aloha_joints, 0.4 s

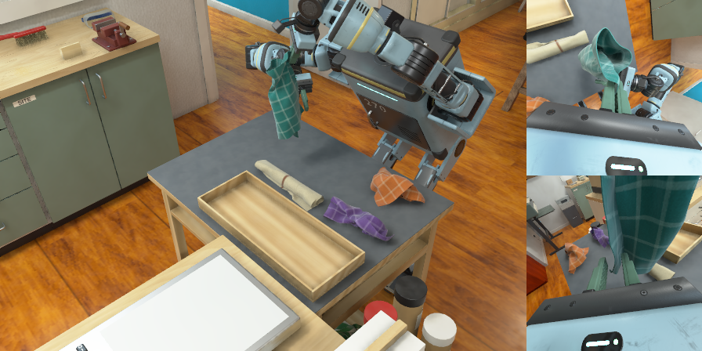R joints 106 62 -54 141 74 -44 28, 444 -93 1040, 49 80 -35, 85 -53 -1, 26. L joints 164 1 -86 51 -45 95 33, 485 -80 1228, -1 -43 -90, -51 -77 38, 2. Torso joints 307. Base. Camera 1425 945 1890, -48 -62 -62, -76 65 -6
[2.865, 0.015, -1.494, 0.896, -0.793, 1.655, 0.578, 0.02, 1.850, 1.084, -0.935, 2.461, 1.293, -0.770, 0.491, 0.23, 0.307, 0.000, 0.000, 0.000]

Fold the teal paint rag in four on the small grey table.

[2.865, 0.016, -1.494, 0.896, -0.793, 1.655, 0.578, 0.04, 1.850, 1.076, -0.936, 2.459, 1.284, -0.774, 0.497, 0.23, 0.307, 0.000, 0.000, 0.000]
